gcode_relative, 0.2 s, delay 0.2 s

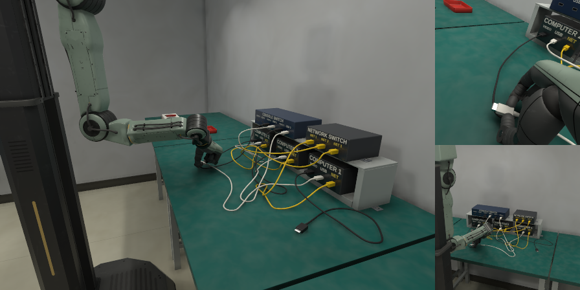R 445 27 814, -18 31 -93, 86 52 0, 1, tips 21 41 128, 24 70 130, 8 54 75, -14 52 67. Base. Camera 216 -923 1211, 28 91 -30, 95 -30 -2

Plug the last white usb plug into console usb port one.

G91 G1 X0.0 Y0.0 Z0.0 A0.0 B0.0 C0.0 S0.0
M100 (thumb) 0.2 -0.7 1.0
